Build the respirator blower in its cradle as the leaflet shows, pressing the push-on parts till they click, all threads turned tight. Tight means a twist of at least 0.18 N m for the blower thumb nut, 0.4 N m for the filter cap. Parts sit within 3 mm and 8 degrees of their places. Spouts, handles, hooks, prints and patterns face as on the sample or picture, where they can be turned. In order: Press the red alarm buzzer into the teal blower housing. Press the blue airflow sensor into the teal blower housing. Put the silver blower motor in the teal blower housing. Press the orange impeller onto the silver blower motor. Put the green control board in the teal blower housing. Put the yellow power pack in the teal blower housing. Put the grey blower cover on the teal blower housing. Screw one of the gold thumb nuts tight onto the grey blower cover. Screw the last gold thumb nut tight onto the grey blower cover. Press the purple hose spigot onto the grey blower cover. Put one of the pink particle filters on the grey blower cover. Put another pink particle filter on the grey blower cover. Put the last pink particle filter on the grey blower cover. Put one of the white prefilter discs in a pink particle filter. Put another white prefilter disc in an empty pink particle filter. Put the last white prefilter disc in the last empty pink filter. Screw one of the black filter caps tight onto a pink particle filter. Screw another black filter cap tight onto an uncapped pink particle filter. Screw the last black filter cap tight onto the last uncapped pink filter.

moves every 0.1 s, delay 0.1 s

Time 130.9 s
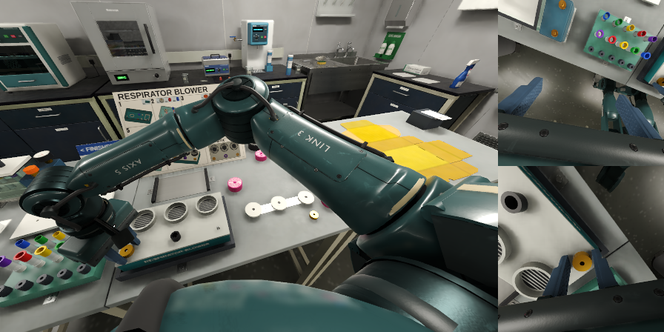C541 R429603290500600500489500401033e497527315 L367556261500600499590500543110e378507187 E474541

R500500500500445500500
R500500500500445500500
R500500500500444500500
R500500500501444500500
R500500500500444500500
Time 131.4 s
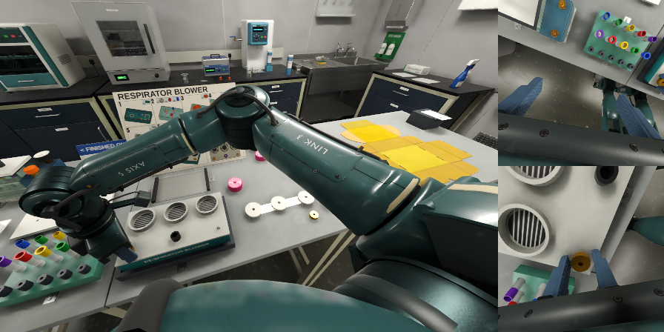C541 R429603290500600500586500448033e498531317 L367556261500600499590500543110e378507187 E474541

R500501500500444500500
R500501500500445500500
R500500500501445500500
R500500500501445500500
R500500500500445500500
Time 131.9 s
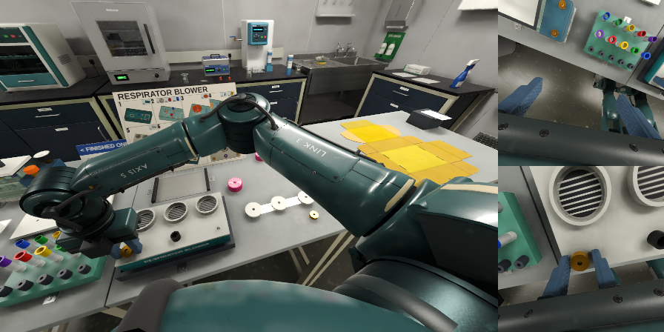C541 R429603290500600500588500547033e498534317 L367556261500600499590500543110e378507187 E474541

R500500500500444500500
R500500500501444500500
R500500500501445500500
R500500500500445499500
R500500500500457499500
